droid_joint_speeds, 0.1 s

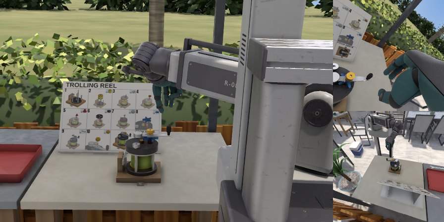R joints -55 95 18 -46 -88 81, 466 357 279, 15 -8 -98, 88 -45 17, 32, tips 15 24 122, 24 71 123, 6 71 123, -9 31 79, -18 32 70. Torso joints 697. Base. Camera -727 331 621, 96 2 -29, 3 -100 3

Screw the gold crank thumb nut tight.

done
